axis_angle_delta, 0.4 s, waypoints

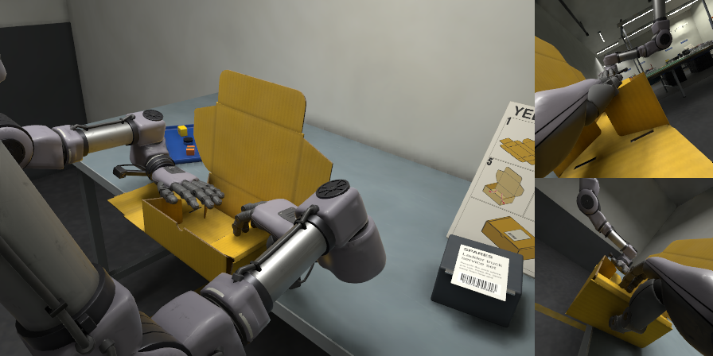R 456 -116 863, 6 55 -83, 9 83 56, 54, tips 15 12 125, 24 81 125, 5 81 125, -14 81 122, -35 81 110. L 449 78 813, -22 -59 -77, -1 80 -60, 28, tips 51 -105 74, 30 -143 97, 5 -153 102, -20 -144 98, -45 -124 83. Base. Camera 21 -539 1317, 66 59 -47, 68 -73 4

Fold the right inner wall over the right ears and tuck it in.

right position: -0.2 0.6 -0.6; rotation: -0.99 0.03 0.11 4.7; gripper: 4.3; thumb: 0.0 0.8 -0.1; index: 0.0 -0.4 0.0; middle: 0.0 -0.2 -0.1; ring: 0.1 -0.6 0.0; little: 0.1 -0.5 0.0
left position: -0.4 0.1 -0.5; rotation: -0.14 0.96 0.24 1.1; gripper: 2.9; thumb: 0.0 0.1 0.1; index: 0.0 0.0 0.0; middle: 0.0 0.0 0.0; ring: 0.0 0.0 0.0; little: 0.1 0.4 0.5
base: 0.0 0.0 0.0
